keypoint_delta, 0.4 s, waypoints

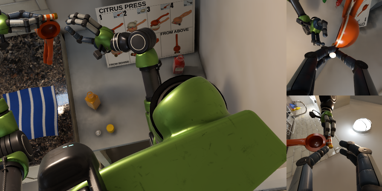R -230 862 541, -91 -30 29, 35 -93 14, 26, tips 0 -22 145, 12 21 147, -12 21 146. L -334 851 557, 91 27 32, -41 45 79, 2, tips 0 11 144, 12 -4 144, -12 -12 147. Base. Camera 1347, 0 94 33, 100 0 0

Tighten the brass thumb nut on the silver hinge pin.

R467473439524532560535563592t500499500i500500500m500499500 L500499500502499497498503504t500474485i500512494m500531482 B500500500
